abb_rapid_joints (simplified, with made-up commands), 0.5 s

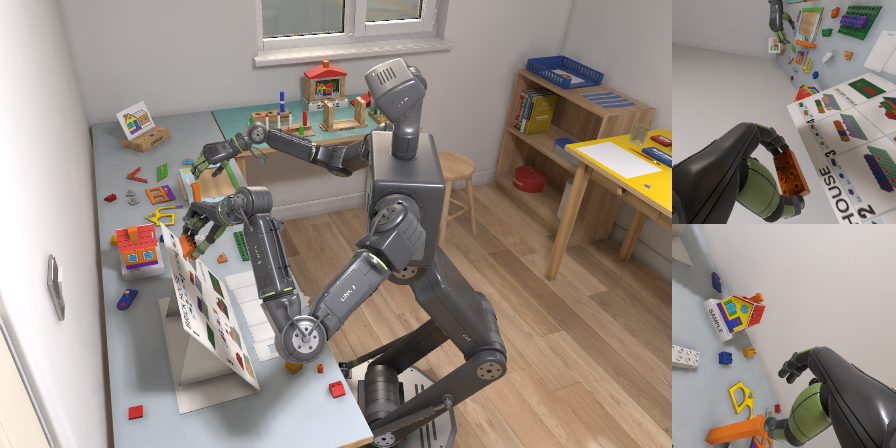R joints 31 45 -10 87 63 -51 -47, 620 -383 193, 55 -15 -82, 67 66 33, 55, tips 15 12 124, 23 82 126, 6 82 126, -10 40 66, -22 39 59. L joints 54 45 -24 124 58 -86 -28, 502 209 347, 62 24 -75, -41 91 -5, 58, tips 15 -11 124, 24 -84 125, 6 -84 125, -10 -42 56, -22 -42 51. Torso joints 395. Base. Camera 168 1229 1109, 1 -83 -56, -100 -3 3
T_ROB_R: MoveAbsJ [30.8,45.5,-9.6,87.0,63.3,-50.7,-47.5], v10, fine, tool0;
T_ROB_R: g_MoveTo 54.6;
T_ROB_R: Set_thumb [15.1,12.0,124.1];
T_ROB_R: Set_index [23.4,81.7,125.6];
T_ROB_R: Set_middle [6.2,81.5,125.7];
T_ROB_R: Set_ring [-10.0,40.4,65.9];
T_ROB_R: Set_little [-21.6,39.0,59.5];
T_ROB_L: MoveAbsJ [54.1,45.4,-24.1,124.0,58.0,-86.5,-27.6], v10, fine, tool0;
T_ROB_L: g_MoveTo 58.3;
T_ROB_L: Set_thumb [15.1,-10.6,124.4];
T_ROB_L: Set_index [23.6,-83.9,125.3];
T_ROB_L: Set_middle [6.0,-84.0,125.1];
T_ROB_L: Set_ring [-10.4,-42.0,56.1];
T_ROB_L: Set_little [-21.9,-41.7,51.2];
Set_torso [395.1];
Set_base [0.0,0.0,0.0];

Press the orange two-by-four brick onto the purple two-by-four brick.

T_ROB_R: MoveAbsJ [30.9,45.4,-9.6,87.0,63.2,-50.7,-47.4], v200, fine, tool0;
T_ROB_R: g_MoveTo 54.3;
T_ROB_R: Set_thumb [14.9,11.6,124.1];
T_ROB_R: Set_ring [-10.0,40.2,65.1];
T_ROB_R: Set_little [-21.4,38.9,59.5];
T_ROB_L: MoveAbsJ [54.0,45.5,-24.0,124.0,58.0,-86.4,-27.7], v150, fine, tool0;
T_ROB_L: g_MoveTo 43.3;
T_ROB_L: Set_thumb [16.1,-31.2,121.6];
T_ROB_L: Set_index [22.7,-73.3,124.4];
T_ROB_L: Set_middle [6.0,-73.3,123.2];
T_ROB_L: Set_ring [-10.6,-42.3,55.8];
T_ROB_L: Set_little [-21.2,-40.8,51.8];
Set_base [14.7,-135.6,12.3];
